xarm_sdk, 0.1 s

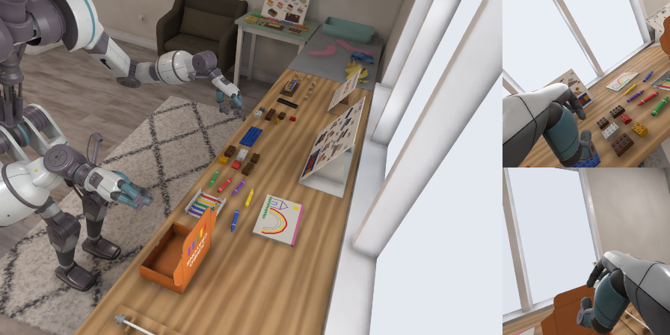R 634 -184 260, 77 36 -53, 62 -63 47, 13, tips 24 35 133, 26 82 135, 8 54 93. L 598 454 169, 30 -9 -95, -93 19 -31, 13, tips 24 -35 133, 26 -82 135, 9 -55 93. Base. Camera 1025 -661 916, -20 73 -66, 93 36 12
right.set_servo_cartesian([634.2, -184.2, 259.5, 138.1, -44.7, 76.9])
right.set_gripper_position(90)
right.move_thumb(24.1, 34.9, 133.2)
right.move_index(25.9, 81.6, 135.2)
right.move_middle(8.3, 54.3, 92.9)
left.set_servo_cartesian([598.5, 454.1, 168.9, -161.9, -1.5, -101.9])
left.set_gripper_position(90)
left.move_thumb(24.1, -35.2, 133.0)
left.move_index(25.9, -81.9, 134.9)
left.move_middle(8.7, -54.5, 93.0)
base.move(0.0, 0.0, 0.0)

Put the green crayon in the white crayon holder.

right.set_servo_cartesian([632.8, -115.6, 241.3, 143.6, -36.1, 80.3])
right.set_gripper_position(91)
right.move_thumb(24.0, 34.7, 133.3)
right.move_index(25.8, 81.7, 135.2)
right.move_middle(8.3, 54.3, 93.0)
left.set_servo_cartesian([578.9, 480.7, 165.9, -164.9, 9.3, -101.1])
left.set_gripper_position(95)
left.move_thumb(23.9, -34.5, 133.1)
left.move_index(25.8, -82.1, 135.0)
left.move_middle(8.8, -54.5, 93.3)
base.move(0.1, 0.0, 0.0)
